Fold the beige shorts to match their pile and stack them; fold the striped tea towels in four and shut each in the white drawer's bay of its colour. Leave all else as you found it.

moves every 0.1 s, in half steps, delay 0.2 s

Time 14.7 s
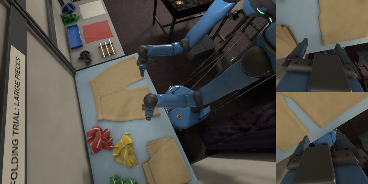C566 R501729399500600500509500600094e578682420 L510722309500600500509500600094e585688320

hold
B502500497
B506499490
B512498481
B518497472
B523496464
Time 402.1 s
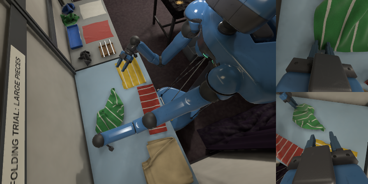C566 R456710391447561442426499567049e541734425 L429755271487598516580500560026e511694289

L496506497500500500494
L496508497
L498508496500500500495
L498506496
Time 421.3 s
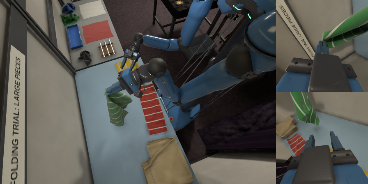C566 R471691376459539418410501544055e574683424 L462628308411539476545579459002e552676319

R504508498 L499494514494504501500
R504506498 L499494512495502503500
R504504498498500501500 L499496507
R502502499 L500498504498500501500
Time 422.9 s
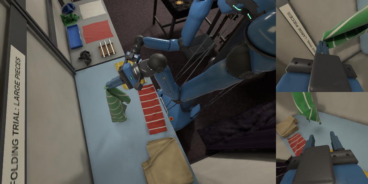C566 R473694375460537416410500543055e575683424 L462626313409534476542577452002e553676322

hold
hold
hold
hold
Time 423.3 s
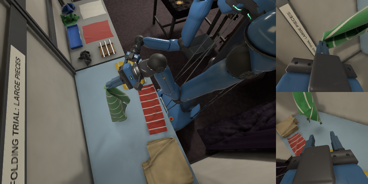C566 R473694375460537416410500543055e575683424 L462626313409534476542577452002e553676322

hold
hold
hold
hold
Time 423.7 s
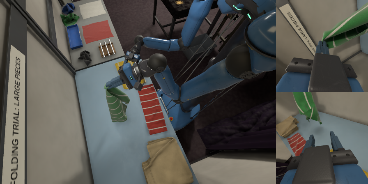C566 R473694375460537416410500543055e575683424 L462626313409534476542577452002e553676322

hold
hold
hold
hold
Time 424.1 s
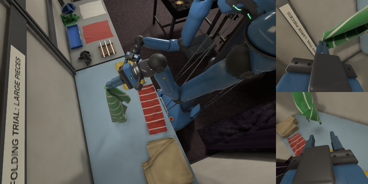C566 R473694375460537416410500543055e575683424 L462626313409534476542577452002e553676322

hold
hold
hold
hold
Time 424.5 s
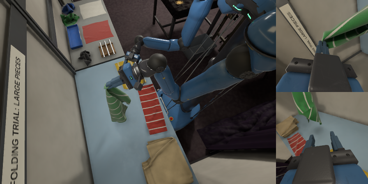C566 R473694375460537416410500543055e575683424 L462626313409534476542577452002e553676322

hold
hold
hold
hold
hold
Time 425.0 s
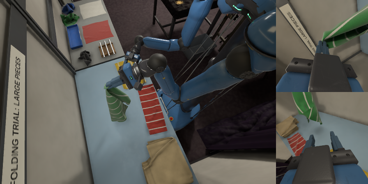C566 R473694375460537416410500543055e575683424 L462626313409534476542577452002e553676322

hold
hold
hold
hold
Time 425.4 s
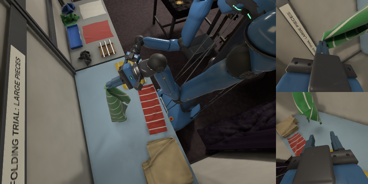C566 R473694375460537416410500543055e575683424 L462626313409534476542577452002e553676322

hold
hold
hold
hold
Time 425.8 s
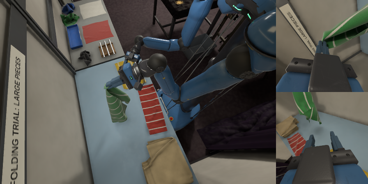C566 R473694375460537416410500543055e575683424 L462626313409534476542577452002e553676322

hold
hold
hold
hold
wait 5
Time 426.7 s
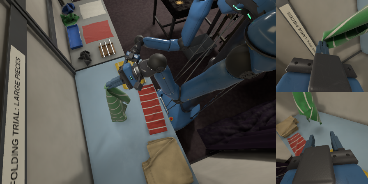C566 R473694375460537416410500543055e575683424 L462626313409534476542577452002e553676322

hold
hold
hold
hold
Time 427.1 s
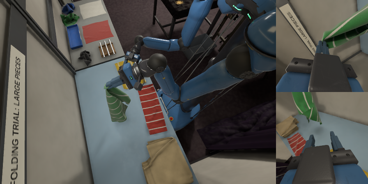C566 R473694375460537416410500543055e575683424 L462626313409534476542577452002e553676322

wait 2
R499500498500498500500 L500500500500502500500
hold
R501498497500498500500 L503498501500504500500
R500498496500496500500 L503498501500506500500
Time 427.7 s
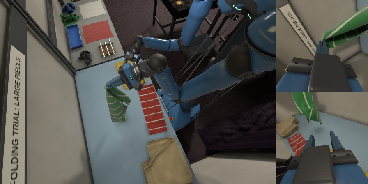C566 R472694374461537416409500542055e575683424 L462626313409534477541577452002e553676322

R499498494498494501500 L501498502500508500500
R499498494498494501500 L501498502500510500500
R497498495498494501500 L500500500500512500500
R496498493497492499500 L501500502500512500500
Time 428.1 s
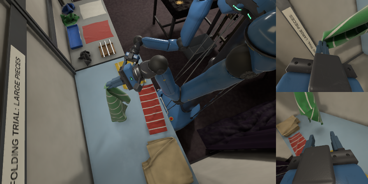C566 R472694373464537414408500539055e573683424 L462626314408534481539577450002e553676321

R497496490497490499500 L503500501500514500500
R497498490496490500500 L503500501498516501500
R496496488496490500500 L503498501498518501500
R496496488498488501500 L504498503500518500500
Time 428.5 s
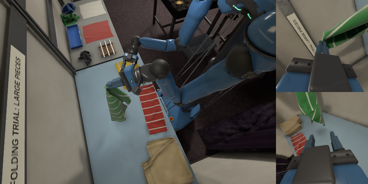C566 R472693372470535411406501533055e569682424 L462626314407534491534577446002e554677318

R498496488496488502500 L502500504500518500500
R495496487496488500500 L501500502500520500500
R495498487497488499500 L503500501500520500500
R495496487496486500500 L503500501500520500500
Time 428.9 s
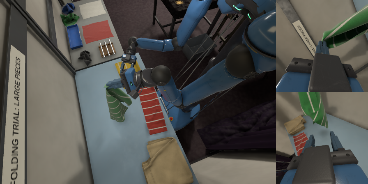C566 R471693369477532408403501524055e564682424 L462626314406534504526577441002e554677315

R495498487496486500500 L501500502500520500500
R495496487496488500500 L501498502500520500500
R496496488496488500500 L503498501500520500500
R496496488496486500497 L504498503500520500500
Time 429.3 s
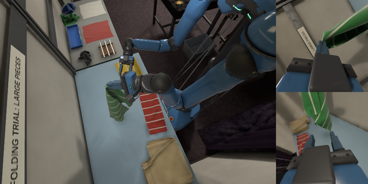C566 R469692366487529405401502514055e558681424 L463626315408534518517577438002e554677311

R495496487498486501500 L502498504500522500500
R495496487497488499500 L501500502500522500500
R495496487496488500500 L503500501500520500500
R495496487496488500500 L503500501500520500500
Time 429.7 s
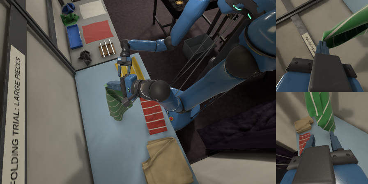C566 R468691363497526404400502504052e551679423 L463626315412534533506577436002e552676307

R498496488496486500500 L502500504500520500500
R496496488496486502500 L504500503500520500500
R495498487498488501500 L503498501500520500500
R495496487497488499500 L501498502500520500500
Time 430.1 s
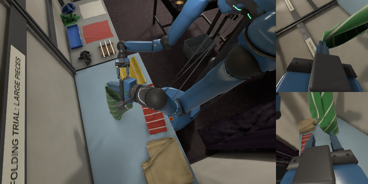C566 R468691360507523403400502494052e544677422 L464626316418535546497577436002e551674304

R496496488496488500500 L501500502500520500500
R496498488496488500500 L503500501500518500500
R496498488496488500500 L504498503500518500500
R496496488496490500500 L502500504500518500500
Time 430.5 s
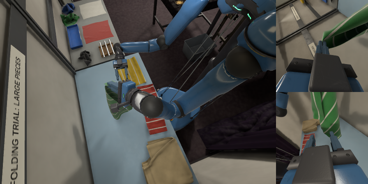C566 R466690357516520403401502485052e538674421 L464626316426535558487577437002e548673300

R497496490498490501500 L501500502500516500500
R497496490498490501500 L503498501500516500500
R497496490497490499500 L503498501500514500500
R498496492497492499500 L503498501501512502500
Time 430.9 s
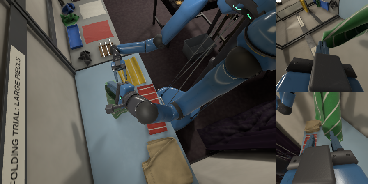C566 R466689355524518404403501476052e531670420 L464626316434535567479577439002e545671298

R498496492498492501500 L501500502500512500500
R498498492498492501500 L501500502500512500500
R497498495498494501500 L501498502500510500500
R498500496498496501500 L502498499500508500500
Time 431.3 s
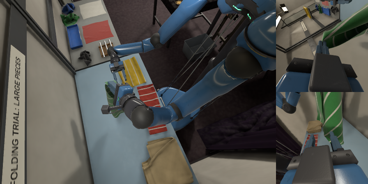C566 R465689353530516406405500470052e526667418 L464626317441535573473577442002e543669296

R498498496500496500500 L503500501500506500500
L501500502500504500500
R501498497500498500500 L501498502500504500500
hold
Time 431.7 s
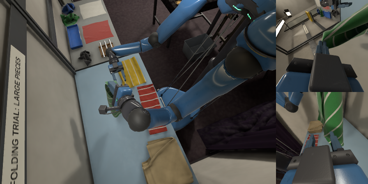C566 R464689352533515407406500466052e523664417 L465626317445535576470577443002e542668294

hold
R500500500
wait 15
R500498496498498501496
R501496490498498501493
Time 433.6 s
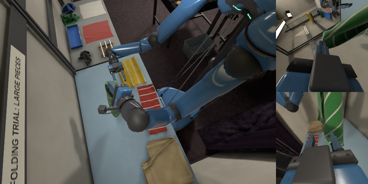C566 R464689351534515407406500466052e522664417 L465626317446535577469577444002e541668294

R504494482500498500500
R505494475500496500500
R504494470500494500496
R506494469500492500493
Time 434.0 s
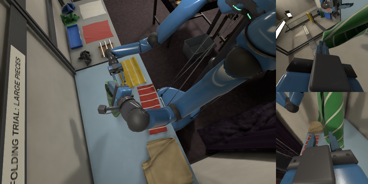C566 R465688348536514408407500464045e521663416 L465626317446535577469577444002e541668294

R508494468500492500500
R508494468500494500496
R508494468500494500500
R509496470500494500497
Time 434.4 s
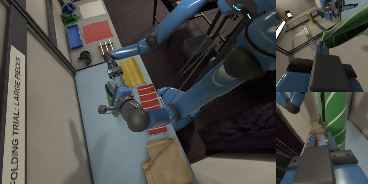C566 R466687341541514410409500459034e519660412 L465626317446535577469577444002e541668294

R511498469500496500500
R511498469500496500500
R511500469
R511500469
